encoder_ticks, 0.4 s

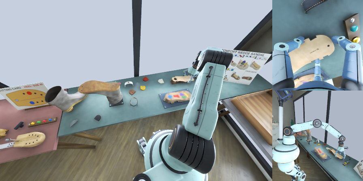R joints 50 62 58 4 54 107, 395 -531 27, -1 -6 -100, -94 -35 3, 81, tips 0 -48 147, 44 25 147, -40 23 146. Torso joints 279. Base. Camera 38 183 717, 51 -21 -84, -38 -93 0
2622,2748,2705,2090,2658,3266,81,0,-48,147,44,25,147,-40,23,146,279,0,0,2048

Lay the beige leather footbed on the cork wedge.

2625,2589,2979,2083,2537,3263,66,0,-46,147,40,23,147,-38,22,146,280,0,0,2048
